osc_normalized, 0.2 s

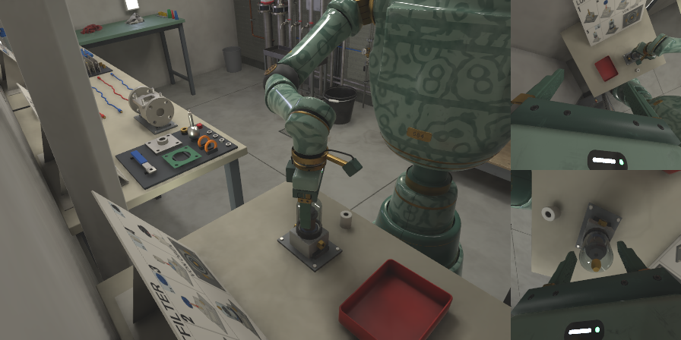R 487 -72 113, -1 -1 -100, 88 47 -1, 75. L 534 234 582, 32 -20 -93, -72 -69 -10, 110. Base. Camera 942 282 612, -55 -62 -56, -71 70 -8

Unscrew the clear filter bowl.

[0.003, 0.003, -0.088, 0.008, -0.004, -0.127, -0.36, 0.000, 0.000, 0.000, 0.000, 0.000, 0.000, -1.00, 0.000, 0.000, 0.000]
